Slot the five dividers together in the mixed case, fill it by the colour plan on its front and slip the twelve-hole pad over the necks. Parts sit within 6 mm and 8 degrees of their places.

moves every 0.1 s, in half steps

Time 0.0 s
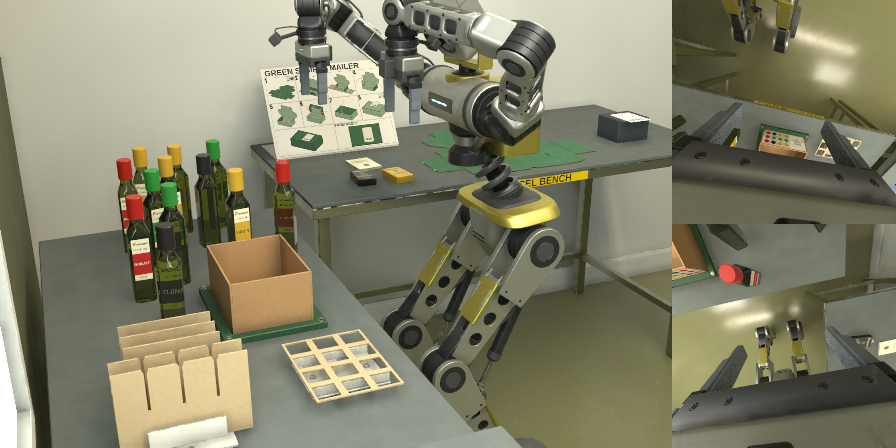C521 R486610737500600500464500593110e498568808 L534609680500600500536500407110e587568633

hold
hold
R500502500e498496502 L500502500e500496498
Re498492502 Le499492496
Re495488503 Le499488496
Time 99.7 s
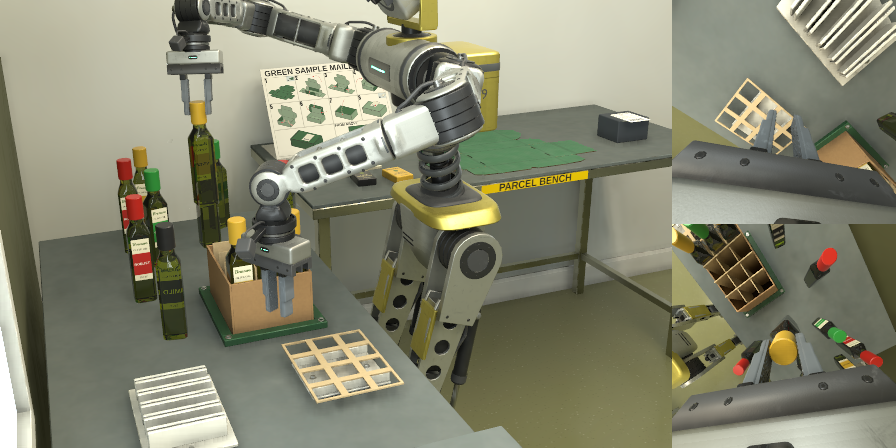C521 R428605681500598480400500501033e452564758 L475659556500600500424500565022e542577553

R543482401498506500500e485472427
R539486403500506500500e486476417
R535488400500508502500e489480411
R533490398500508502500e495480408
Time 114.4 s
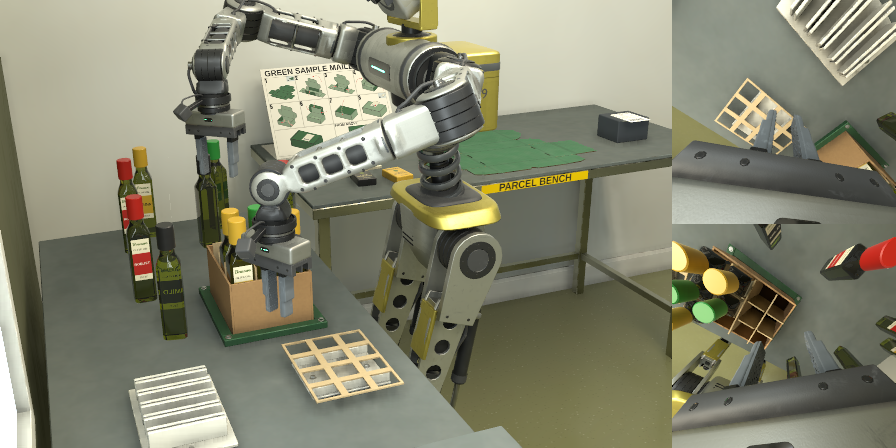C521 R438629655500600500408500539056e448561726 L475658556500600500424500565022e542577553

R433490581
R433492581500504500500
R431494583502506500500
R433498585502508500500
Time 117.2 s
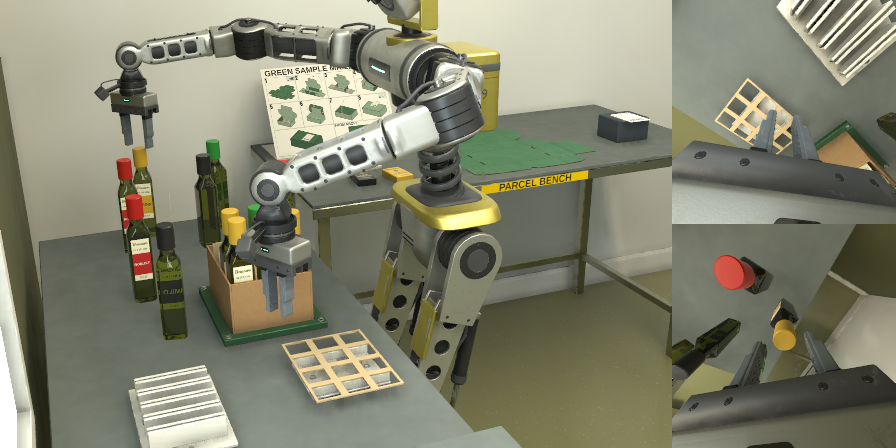C521 R378639745500600500414500551056e449578757 L475659556500600500424500565022e542577553

R500542500
R500530500
R500514500
hold
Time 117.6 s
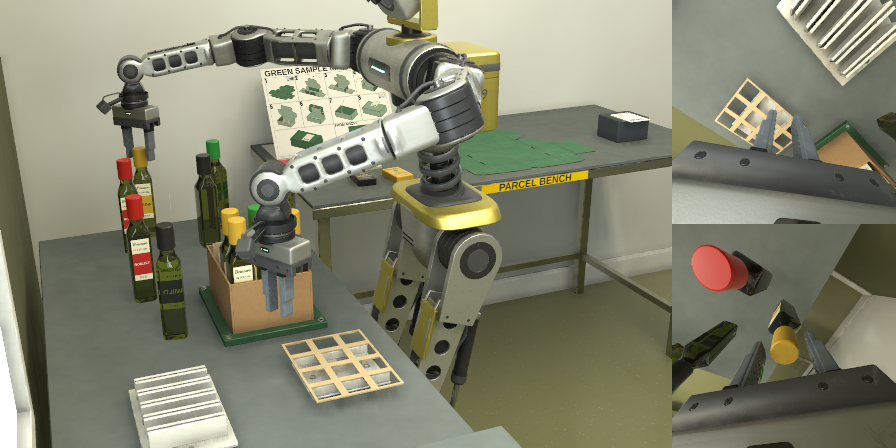C521 R378646745500600500414500551056e449581756 L475659556500600500424500565022e542577553

hold
R500500500502498500460
R500500500502498500460
R500500500500500500460
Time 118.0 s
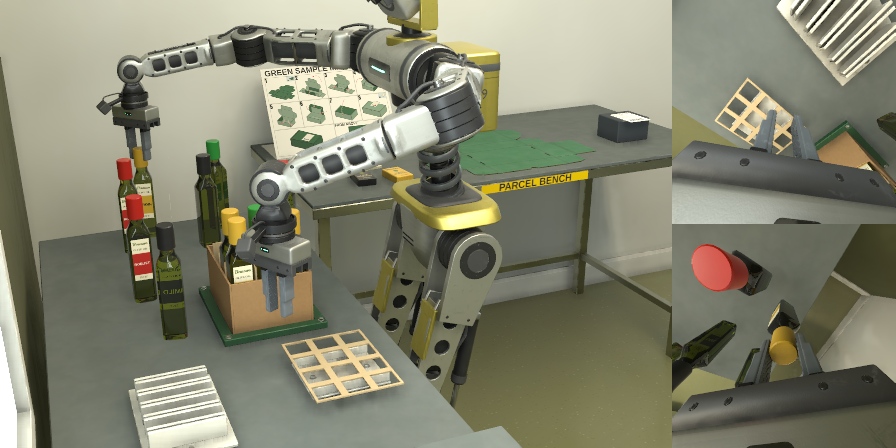C521 R378646745500600501414500551033e449581756 L475659556500600500424500565022e542577553

R500500500500500500467
R500498500500500500500
R500488500
R500476498
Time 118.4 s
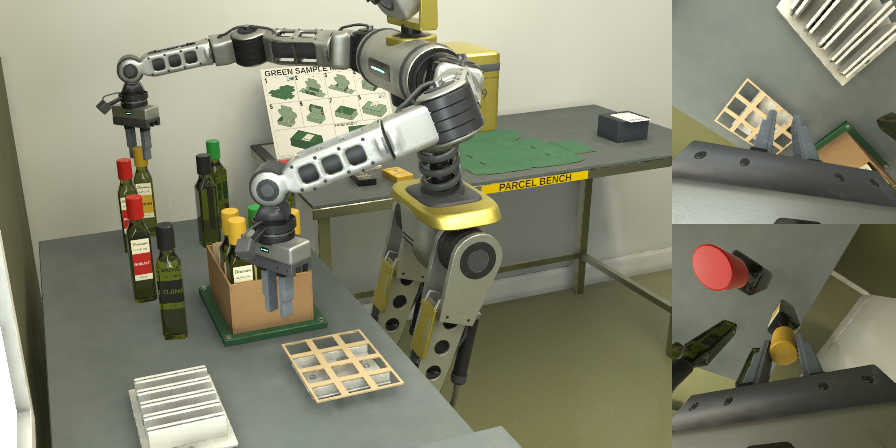C521 R378645745500600501414500551033e449581756 L475659556500600500424500565022e542577553

R508464489e504472511
R520460477500498500500
R537456457
R550454437498496500500
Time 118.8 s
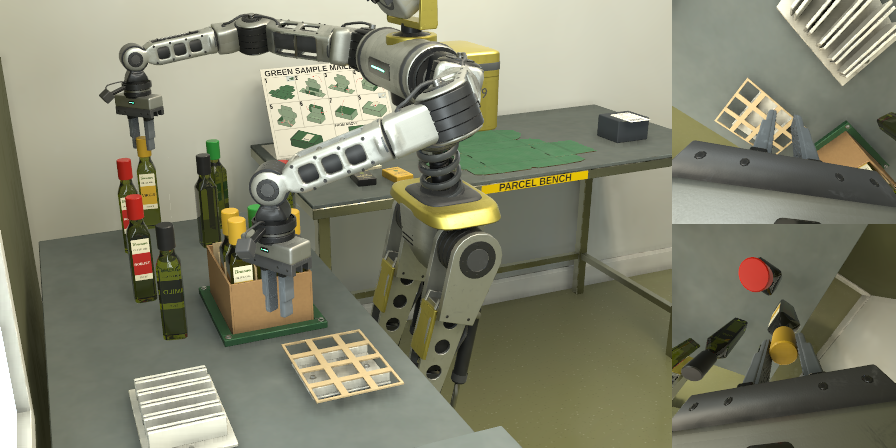C521 R383637738500600501413499550033e451575761 L475659556500600500424500565022e542577553

R560452426498496500500
R564456423498496500500e515468520
R564458421e511470510
R564458421500496500500e506474501
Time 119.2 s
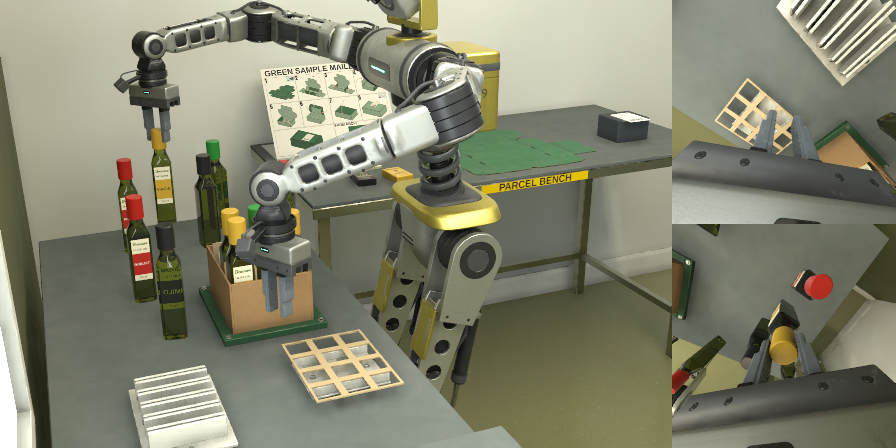C521 R397628722500600500412500547033e454568766 L475659556500600500424500565022e542577553

R564458421e503476494
R564460421498496500500e500474488
R566462421e497476481
R566460421500496498500e497474477
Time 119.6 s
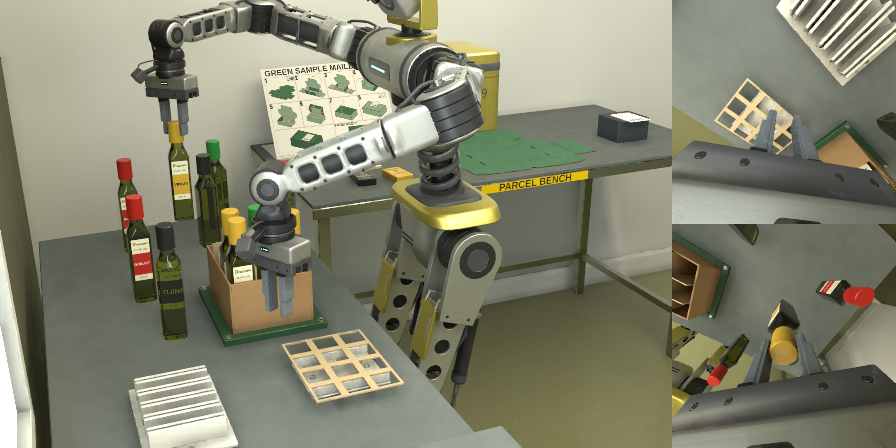C521 R409621707500600500411500545033e454563763 L475658556500600500424500565022e542577553

R568460423e496472471
R568462423498498500500e496472469
R570464425498498500500e497470465
R571462428500496500500
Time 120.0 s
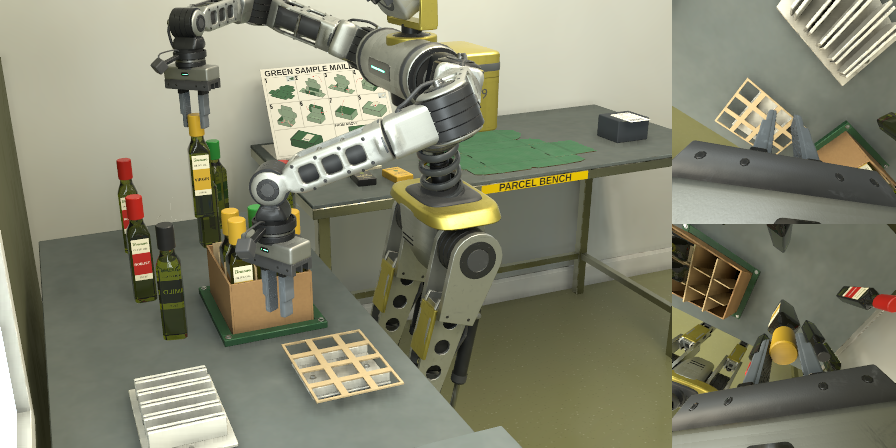C521 R426613688500600500410500543033e453557756 L475658556500600500424500565022e542577553

R573462428
R573464428500498500500
R575464430498498500500
R575466430498496500500e504468446
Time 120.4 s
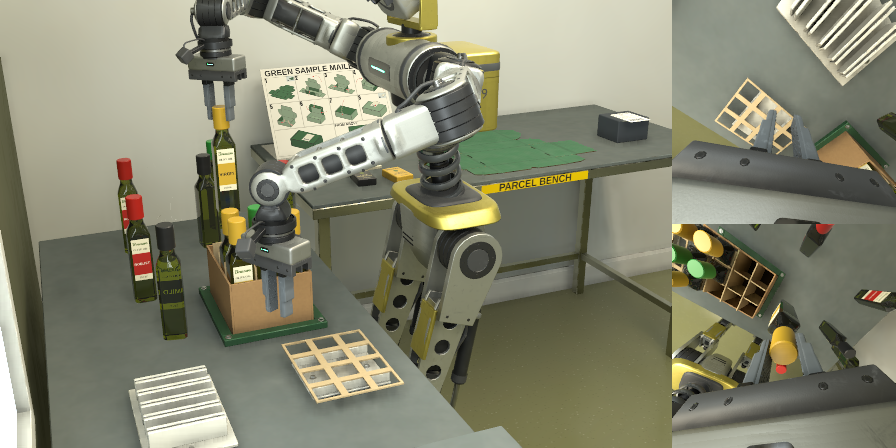C521 R442605673500600500409500541033e453551746 L475659556500600500424500565022e542577553

R577468429e507464438
R576472426500498500500e510468431
R572476424e511474425
R568482421500498500500e514478419
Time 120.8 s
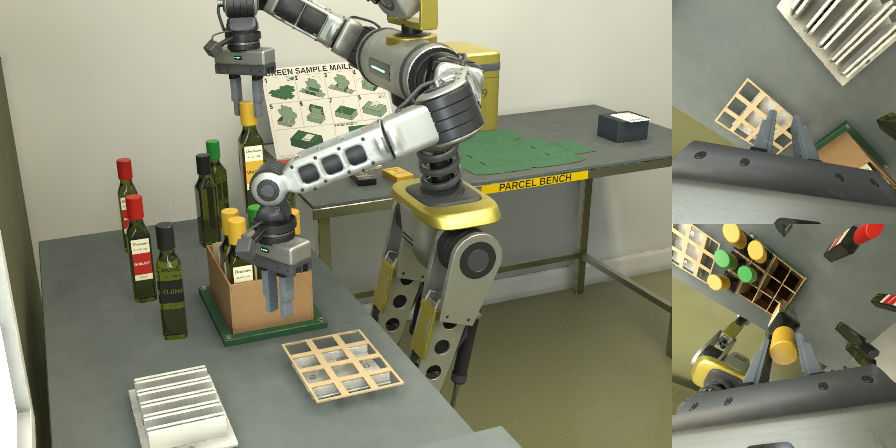C521 R458600657500600500408500540033e455545731 L475659556500600500424500565022e542577553

R563488414e517484414
R558498411e521492410
R549510414498498500500e523500414
R541516425
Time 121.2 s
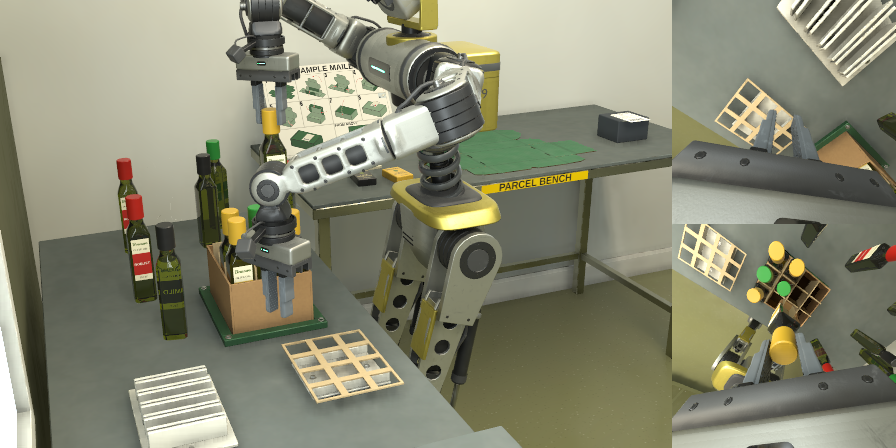C521 R470601638500600500408501539033e459543712 L475659556500600500424500565022e542577553

R528518450500498502500
R514516472
R503508490
hold
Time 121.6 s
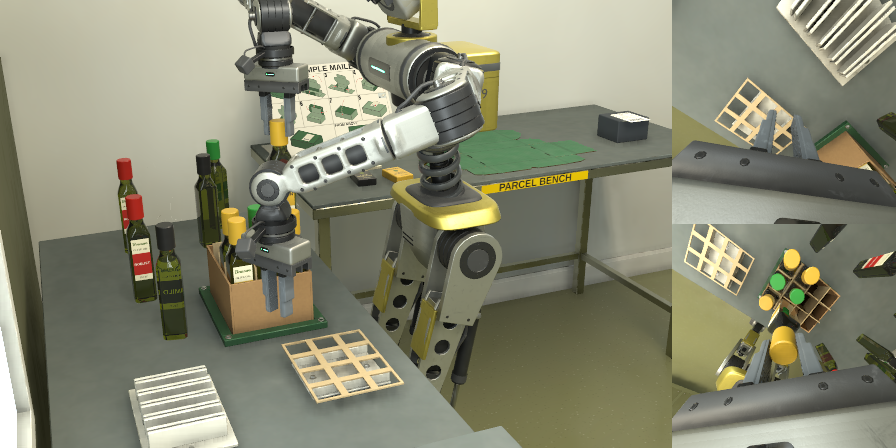C521 R473604633500600500408500538033e461544704 L475659556500600500424500565022e542577553

hold
R500498500
R500500500
R500510502
R502522502
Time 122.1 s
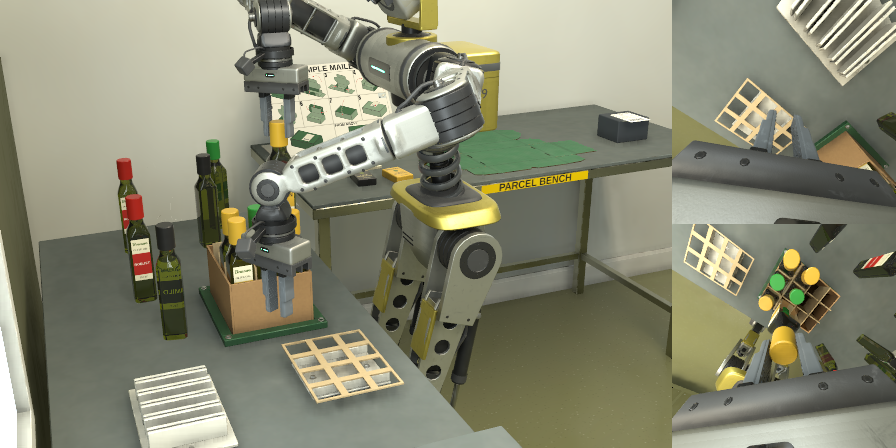C521 R473605633499600500408500538033e461545704 L475659556500600500424500565022e542577553

R502532502500498498500
R502536500
R500538500
R500540500e497512493
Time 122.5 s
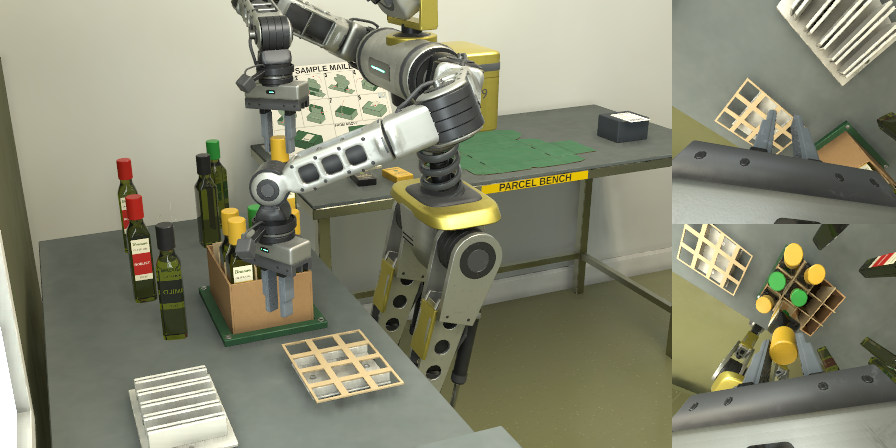C521 R473614633500600499407500537033e459549703 L475659556500600500424500565022e542577553

R500540500e497512493
R500544500e495516493
R500552500e493522491
R500562500e492528489
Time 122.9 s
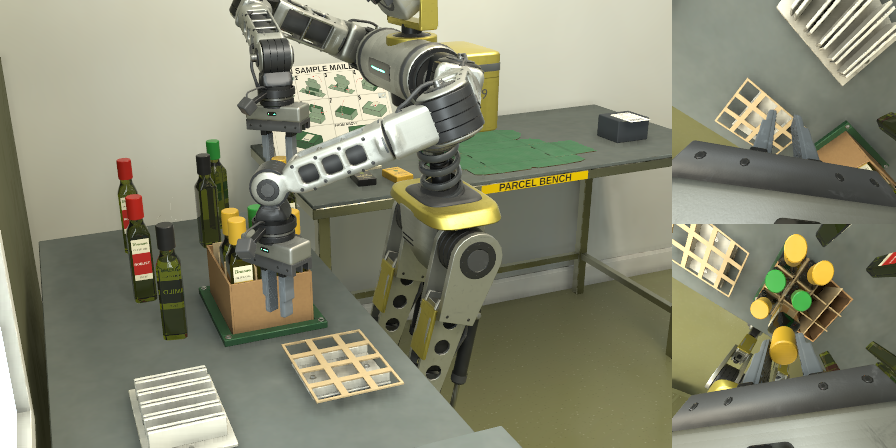C521 R473624633500600499407500537033e458553702 L475659556500600500424500565022e542577553

R502572500e492534485
R502578500e494534483
R500566502
R500548502
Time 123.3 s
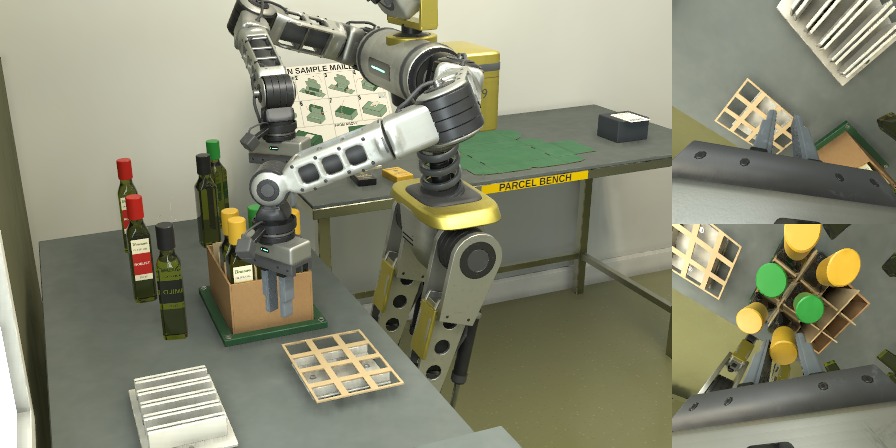C521 R473640633500600499407500537033e456560699 L475659556500600500424500565022e542577553

R500530500
R502518500
R500508500
hold
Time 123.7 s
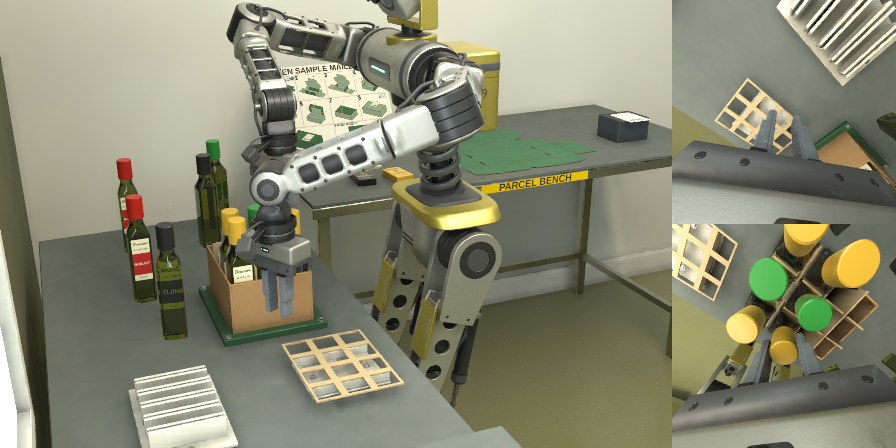C521 R473645633500600500407500537033e456563698 L475658556500600500424500565022e542577553

hold
hold
R500498500
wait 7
R500500500500500500523
hold
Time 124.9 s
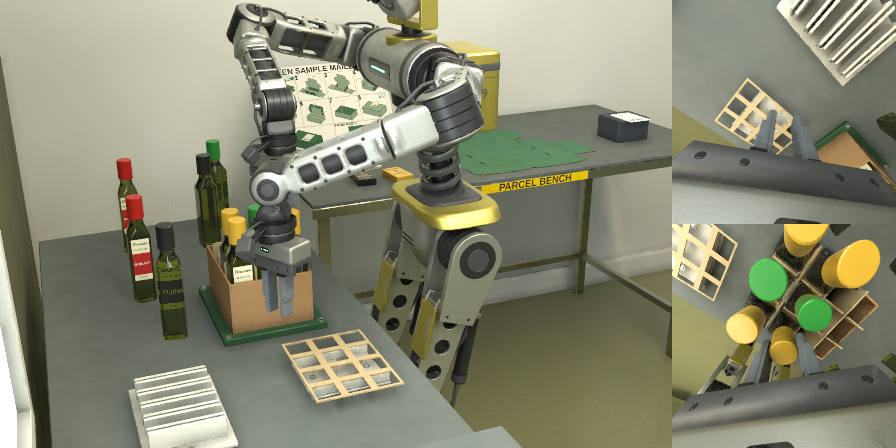C521 R473645633500600500407500537033e456563697 L475659556500600500424500565022e542577553

hold
hold
R500498500
R500490500
R500478502
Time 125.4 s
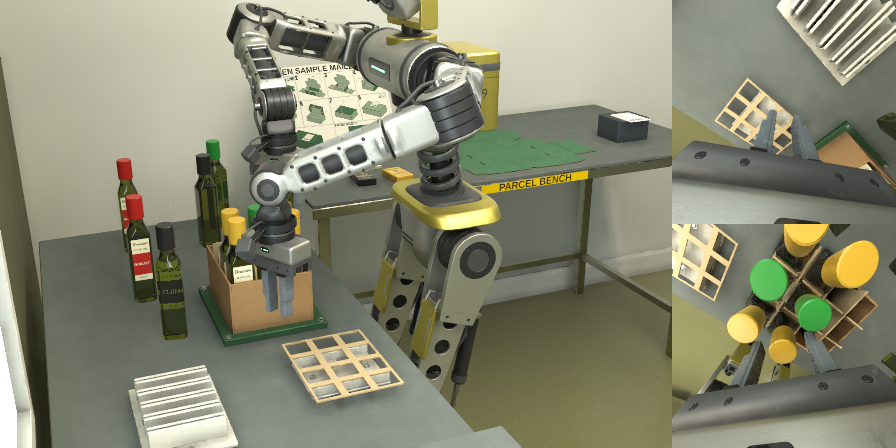C521 R473644633500600500407500537056e456562698 L475659556500600500424500565022e542577553

R500460502
R496448497
R481452491495502503500
R462460482491502505500
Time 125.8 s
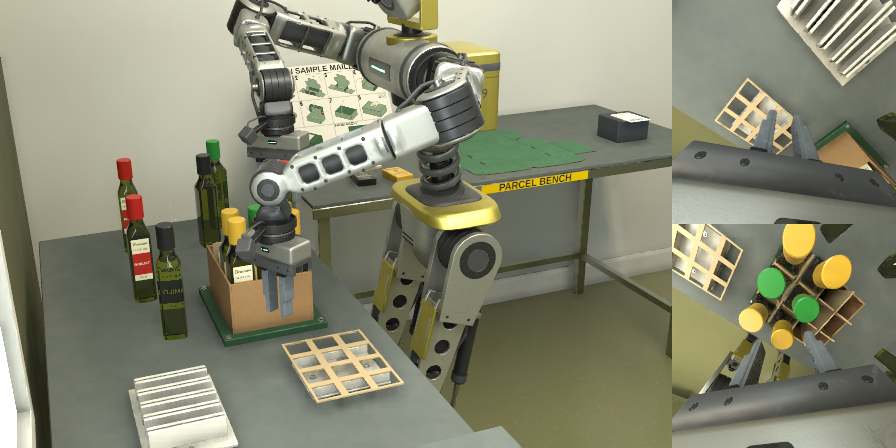C521 R471635632499600498407500538056e456558700 L475659556500600500424500565022e542577553

R438468471487504504500e499492510
R419474462485504506500
R409482458480504509500
R405490458478506511500
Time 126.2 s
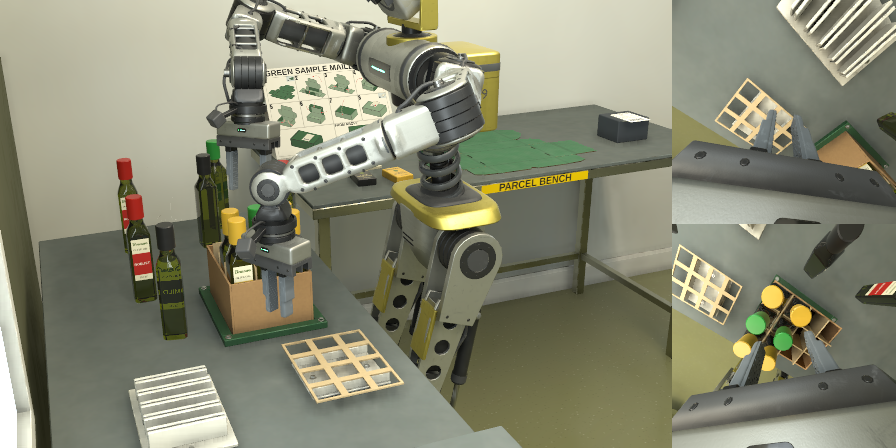C521 R455629625494599487408500540056e455559702 L475659556500600500424500565022e542577553

R403498457478506511500e492522499
R405504456480506509500e496528487
R407508456483504508500e499534480
R409510458487504508500e504540470
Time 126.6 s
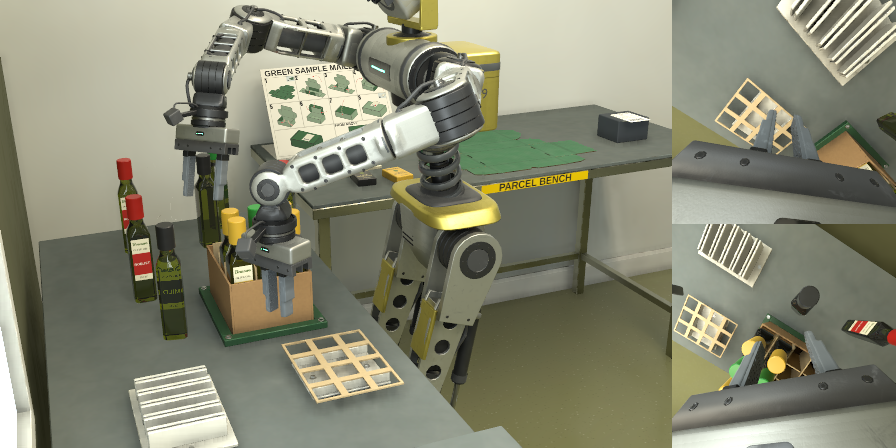C521 R435629615488596474410501544056e454565700 L475659556500600500424500565022e542577553

R417514461489502506500e509542465
R432520468491502505500
R457522479493502505500
R481520489495502503500
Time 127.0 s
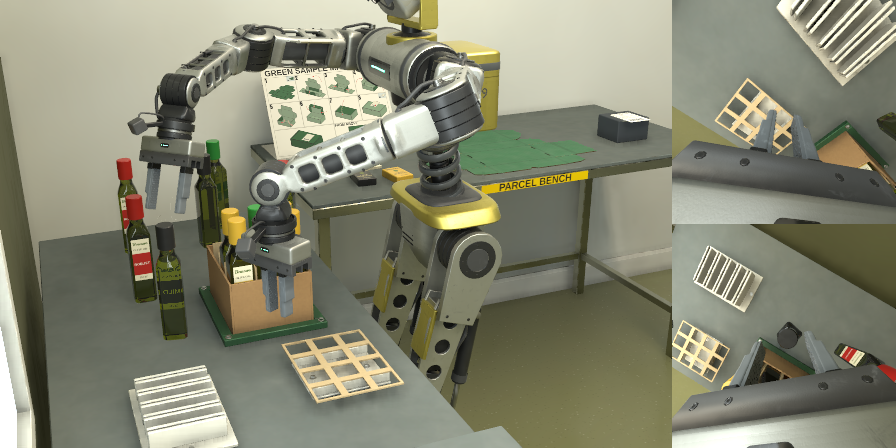C521 R421632609484593468411500546056e456573693 L475659556500600500424500565022e542577553

R495510495
R498504498
hold
hold
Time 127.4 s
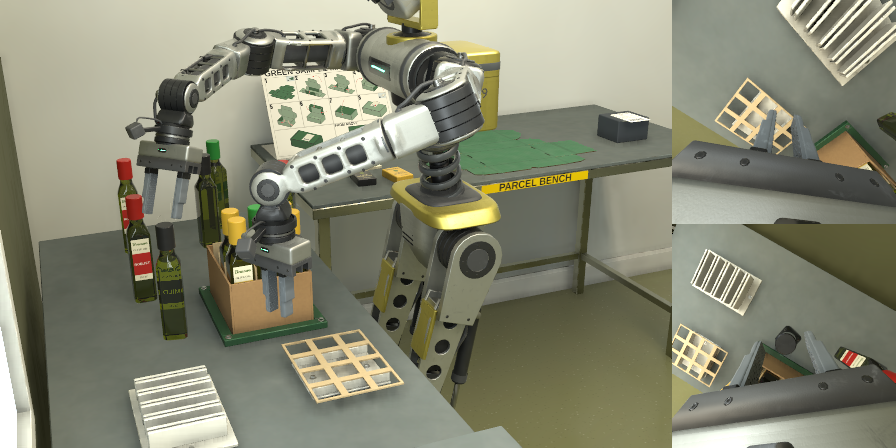C521 R419635608483593467411500546056e456575693 L475659556500600500424500565022e542577553

R502510500498498500500
R500522498
R500538498500498500500
R500548498
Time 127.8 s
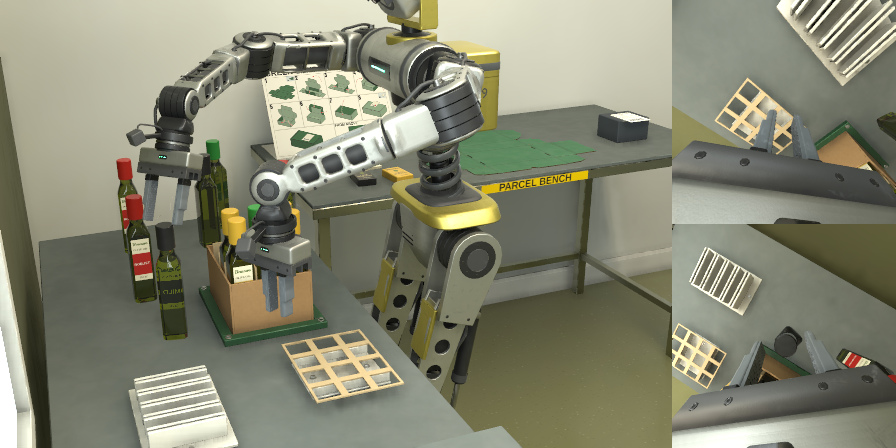C521 R419639608483593466411500545056e456577692 L475659556500600500424500565022e542577553

R500544500
R500530500
R500514500
hold
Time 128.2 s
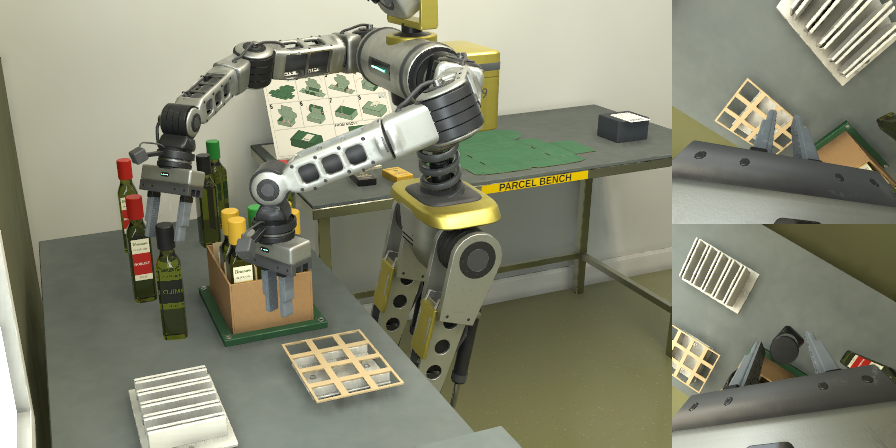C521 R419646608483593466411500545056e456582692 L475659556500600500424500565022e542577553

R500500500
hold
R500500500500500500460
R500500500500500500460
R500500500500500500460
R500500500500500500467
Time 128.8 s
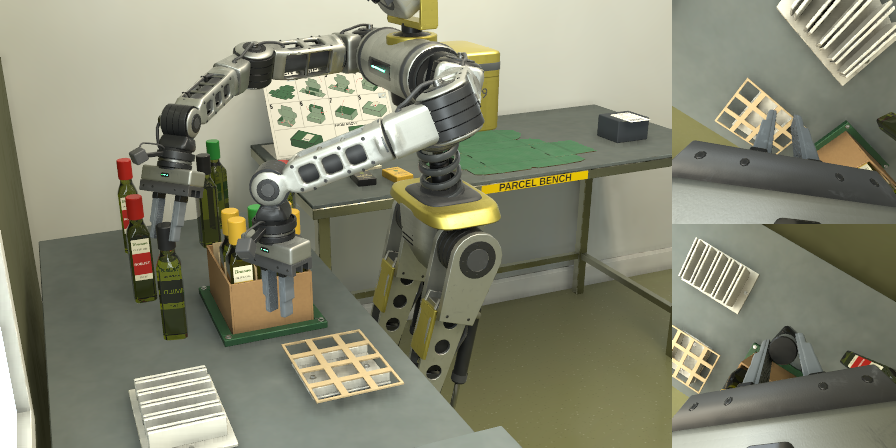C521 R419646608483593466411500545033e456582692 L475659556500600500424500565022e542577553

R500498500
R500488500
R500474502
R499448506e496462516
R504424515498498502500
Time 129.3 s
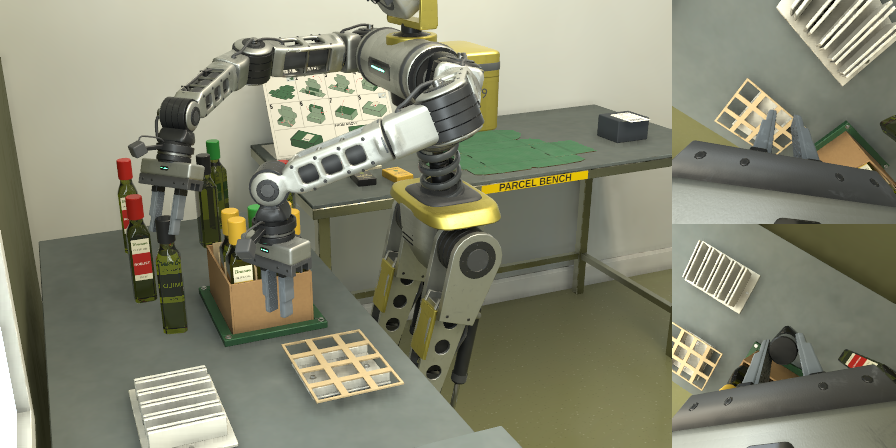C521 R419641608484593467411500545033e456578693 L475659556500600500424500565022e542577553

R506410527500494502500
R510410542500492500500
R514412553500492500500e482440566
R517416559498492500500e485440571
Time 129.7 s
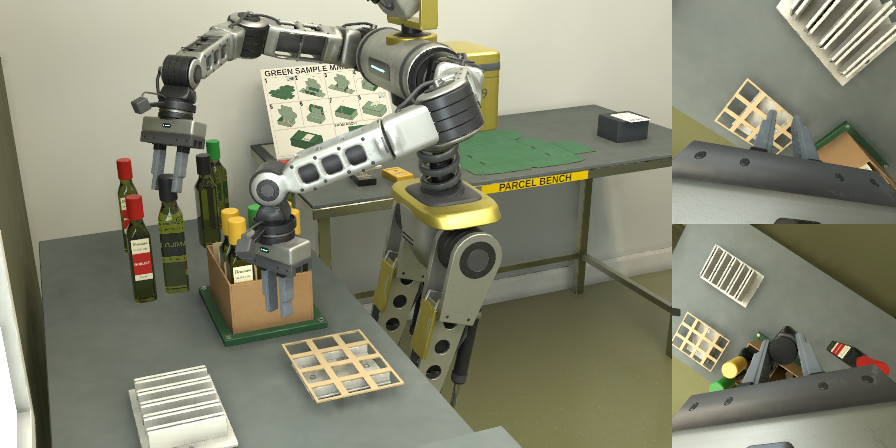C521 R421623617485593466409500540033e452566704 L475659556500600500424500565022e542577553

R525420560500492500500e491446572
R536424560500490500500e497448572
R553434554500488500500e502454569
R568444548498486500500e505460563
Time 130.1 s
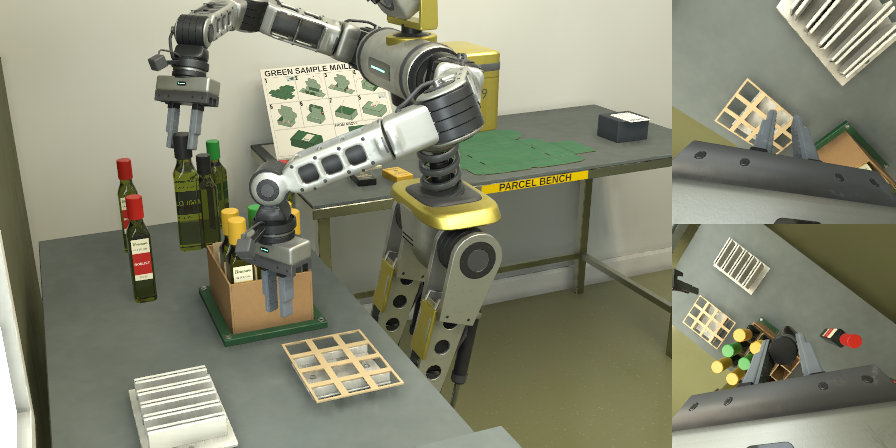C521 R427608628487593465406500535033e451555719 L475659556500600500424500565022e542577553

R572464535500490500500
R566482520500494500500
R547500509500496498500
R526510504
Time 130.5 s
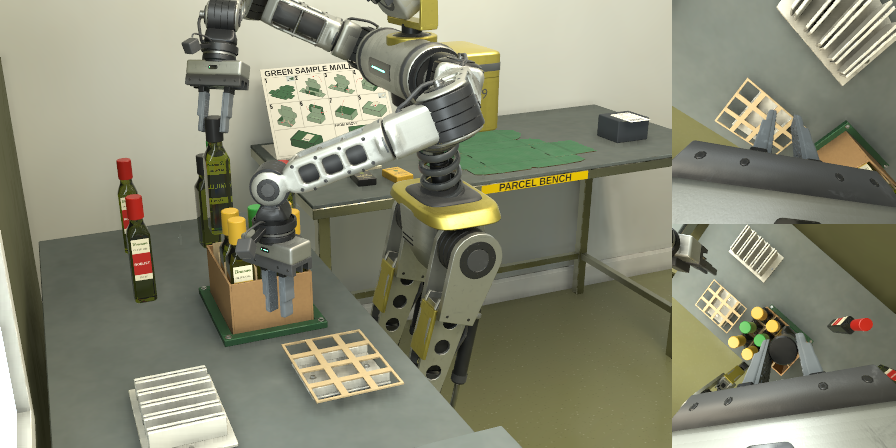C521 R442603635489593464404500528033e452550727 L475659556500600500424500565022e542577553

L500500500
hold
hold
hold
